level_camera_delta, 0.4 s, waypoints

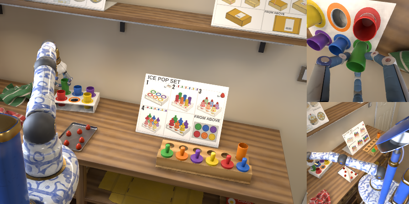R -433 838 1682, 19 93 31, -90 4 44, 40, tips 0 -29 146, 24 13 146, -24 13 145. Base. Camera 957, 4 48 88, 100 -8 0

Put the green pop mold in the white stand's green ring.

R500536501500500500485t500510497i488492495m510493496 B500500500
